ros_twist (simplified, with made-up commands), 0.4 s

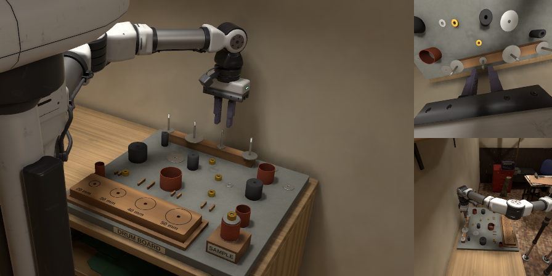R 866 -40 931, 0 0 -100, 1 100 0, 24. Base. Camera -163 -486 1455, 80 38 -46, 46 -89 7

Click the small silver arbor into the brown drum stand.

twist: {linear: {x: 0.003, y: 0.000, z: -0.065}, angular: {x: 0.00, y: 0.00, z: 0.00}}
gripper: {position: 0.024}
cmd_vel: {linear: {x: 0.000, y: 0.000}, angular: {z: 0.000}}
